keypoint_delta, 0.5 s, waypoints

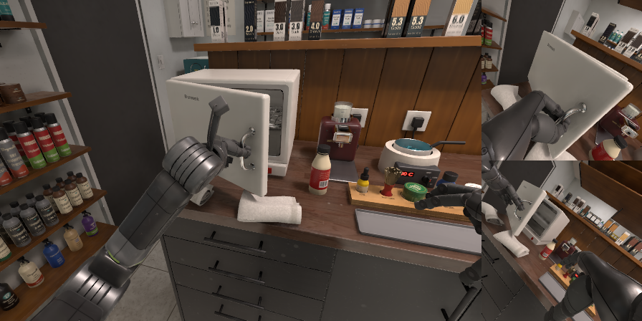R 303 272 253, -4 88 48, -7 -48 87, 94, tips 15 -7 124, 24 101 125, 7 101 125, -10 41 66, -21 39 60. L 6 245 510, 73 43 53, 58 0 -81, 0, tips 15 -43 123, 24 -48 125, 5 -47 122, -10 -43 56, -22 -42 51. Base. Head 17 23. Camera 1358, -1 46 89, 100 3 0

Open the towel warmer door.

R500500501500498504500503496t500500500i500500500m500500500r500500499l500500500 L465500479505500491501500499t505468482i493517491m499509494r499500500l501501501 B500500500 E500500
